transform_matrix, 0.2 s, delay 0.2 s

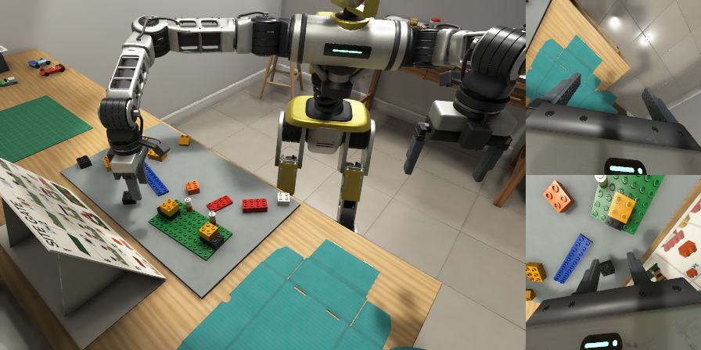R 432 -474 84, 0 1 -100, 99 14 0, 47. L 499 157 286, 0 0 -100, 0 100 0, 110. Base. Camera 991 -116 661, -75 -7 -66, -13 99 3
right matrix: -0.136 0.991 0.000 0.432 0.991 0.136 0.005 -0.474 0.005 0.001 -1.000 0.084; gripper: 0.047
left matrix: -1.000 -0.001 0.000 0.499 -0.001 1.000 -0.001 0.157 0.000 -0.001 -1.000 0.286; gripper: 0.110
base: 0.000 0.000 0.000

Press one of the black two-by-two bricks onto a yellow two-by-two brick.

right matrix: -0.287 0.958 -0.005 0.411 0.958 0.287 0.004 -0.524 0.005 -0.003 -1.000 0.066
left matrix: -1.000 -0.001 0.000 0.499 -0.001 1.000 0.000 0.157 0.000 0.000 -1.000 0.286
